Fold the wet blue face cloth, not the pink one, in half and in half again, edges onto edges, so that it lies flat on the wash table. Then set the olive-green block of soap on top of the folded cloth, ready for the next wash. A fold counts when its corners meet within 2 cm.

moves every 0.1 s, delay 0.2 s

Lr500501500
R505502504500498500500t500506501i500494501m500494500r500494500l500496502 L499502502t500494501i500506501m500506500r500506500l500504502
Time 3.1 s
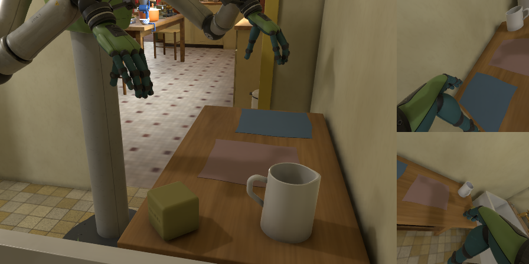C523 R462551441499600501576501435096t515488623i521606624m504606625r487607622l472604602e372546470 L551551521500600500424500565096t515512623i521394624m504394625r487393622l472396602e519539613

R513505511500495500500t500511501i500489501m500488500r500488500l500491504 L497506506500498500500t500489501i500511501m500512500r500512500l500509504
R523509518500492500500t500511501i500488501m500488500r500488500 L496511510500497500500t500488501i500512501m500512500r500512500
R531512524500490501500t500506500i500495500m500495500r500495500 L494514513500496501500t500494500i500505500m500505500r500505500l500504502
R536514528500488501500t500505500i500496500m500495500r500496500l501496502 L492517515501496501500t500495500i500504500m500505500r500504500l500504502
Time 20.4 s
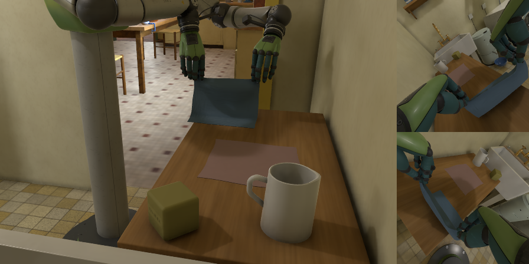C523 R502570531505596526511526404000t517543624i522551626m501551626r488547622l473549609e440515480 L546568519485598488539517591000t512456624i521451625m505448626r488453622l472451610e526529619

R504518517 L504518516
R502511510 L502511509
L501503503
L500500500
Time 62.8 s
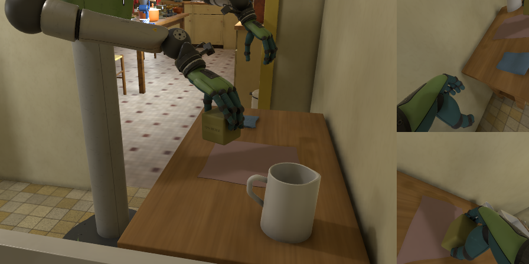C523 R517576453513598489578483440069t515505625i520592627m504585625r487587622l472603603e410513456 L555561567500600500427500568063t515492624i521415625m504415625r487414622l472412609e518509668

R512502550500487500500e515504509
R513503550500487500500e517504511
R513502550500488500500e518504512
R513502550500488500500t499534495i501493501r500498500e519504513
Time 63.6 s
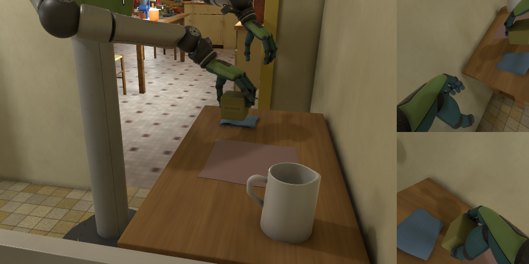C523 R529578497516599495594483472069t514505625i521592627m504585625r487587622l472603603e425517467 L555561567500600500427500568063t515492624i521415625m504415625r487414622l472412609e518509668

R507516529e514512519
R504519517e507513515
R502518508e502511510
R500514502e500507505
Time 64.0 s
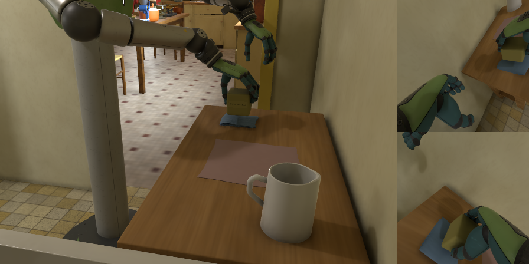C523 R533583513516599496596483476069t514505625i521592627m504585625r487587622l472603603e432522475 L555561567500600500427500568063t515492624i521415625m504415625r487414622l472412609e518509668

R500508500
R500504500
R500504499
hold
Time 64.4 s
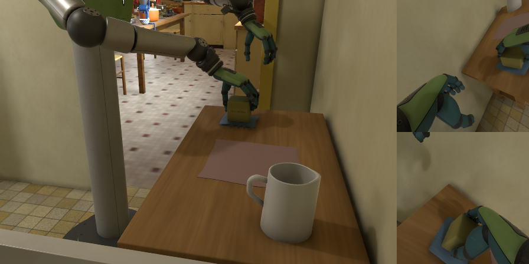C523 R534588514516599496595483476069t514505625i522593627m504585625r487587622l472603603e432524477 L555561567500600500427500568063t515492624i521415625m504415625r487414622l472412609e518509668

Rt502534495r500497500
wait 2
R499504499t501517500i500496501m500493500r500499500
Rt499500500i500499500m500499500r500501500
Rt500499500i500501500m500501500
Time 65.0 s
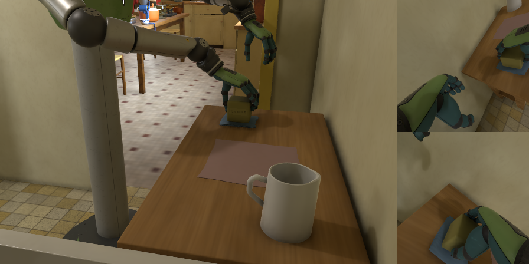C523 R534588514516599496596483476069t514505625i522593627m504585625r487587622l472603603e432524477 L555561567500600500427500568063t515492624i521415625m504415625r487414622l472412609e518509668

Rt500499500m500502500r500502500
Rt500499500i500501500m500502500r500503500
R499502500t499499500i500501500m500503500r500503500
Rt500490500i500504499m500512500r500512500l500501500
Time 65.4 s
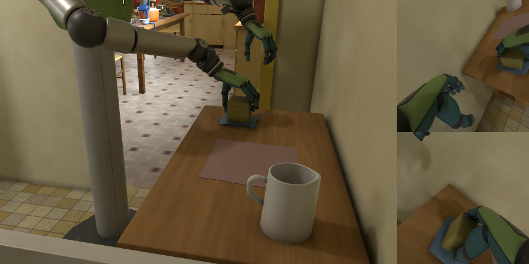C523 R534589514516599496595483476076t515502625i522597627m504587625r487589622l472603603e432524477 L555561567500600500427500568063t515492624i521415625m504415625r487414622l472412609e518509668

Rt500490499i499506498m500514500r500512500
Rt501493499i499506498
Ri499506498l500502499
R500494500
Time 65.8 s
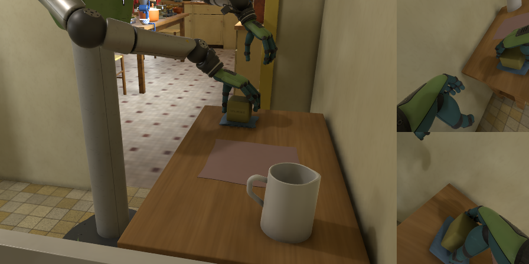C523 R534589514516599496595483475094t514492624i521603625m504600625r487601622l472602603e432524477 L555561567500600500427500568063t515492624i521415625m504415625r487414622l472412609e518509668

R500483500r500501500l500502499
R500470500i500498501
R501460500e503478489
R498453498e502474486
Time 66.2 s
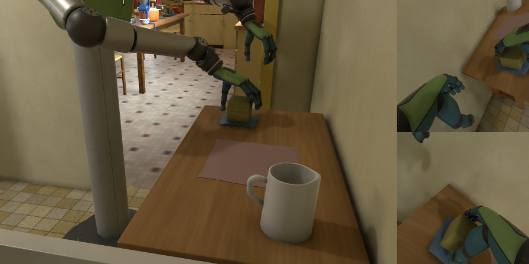C523 R534585514516599496595483475096t515491624i521608623m504602625r487602622l472604602e432522475 L555561567500600500427500568063t515492624i521415625m504415625r487414622l472412609e518509668

R493452497l500499501e497475484
R482456493i500499500l500498501e489478480
R469467487i500497501l500498501e477483474
R460475482i500497501e468487471
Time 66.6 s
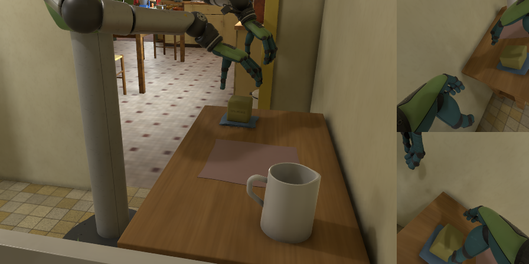C523 R532564513517598496595483476096t515491624i521606624m504602625r487603622l472604603e430511468 L555561567500600500427500568063t515492624i521415625m504415625r487414622l472412609e518509668

R457481481i500497501e464489472
R460485482e465490476
R466488485e469491481
R473490488
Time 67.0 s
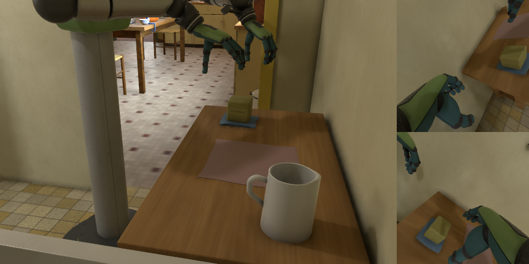C523 R514554506517598495595482476096t515491624i521602625m504602625r487603622l472602603e415506456 L555561567499600500427500568063t515492624i521415625m504415625r487414622l472412609e518509668

R480492491
R488495495
R495498498
hold
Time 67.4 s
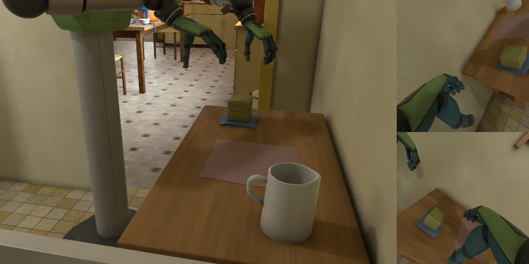C523 R503549501517598495595482476096t515491624i521602625m504602625r487603622l472602603e407504452 L555561567500600500427500568063t515492624i521415625m504415625r487414622l472412609e518509668

hold
hold
R500500500
hold
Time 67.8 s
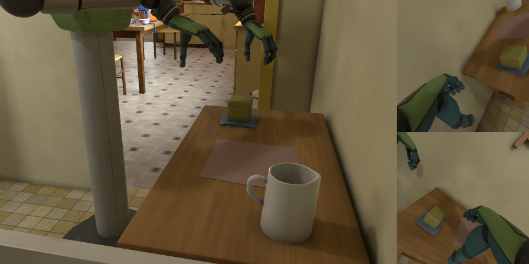C523 R503549501517599495595483476096t515491624i521602625m504602625r487603622l472602603e406504452 L555561567500600500427500568063t515492624i521415625m504415625r487414622l472412609e518509668

hold
hold
hold
hold
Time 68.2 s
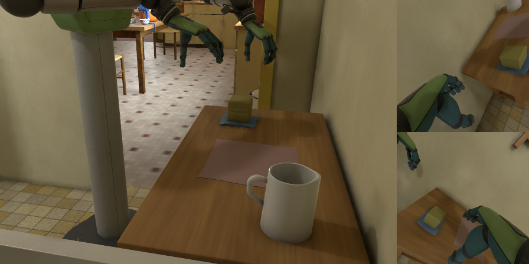C523 R503549501517599495595483476096t515491624i521602625m504602625r487603622l472602603e406503452 L555561567500600500427500568063t515492624i521415625m504415625r487414622l472412609e518509668

hold
hold
hold
hold
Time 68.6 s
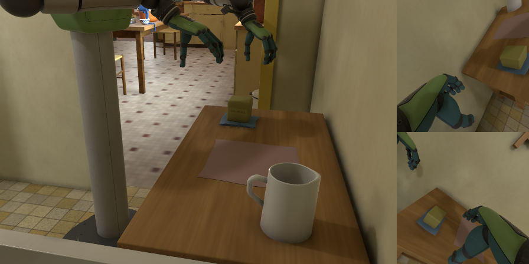C523 R503549501517599495595483476096t515491624i521602625m504602625r487603622l472602603e406503452 L555561567500600500427500568063t515492624i521415625m504415625r487414622l472412609e518509668

done
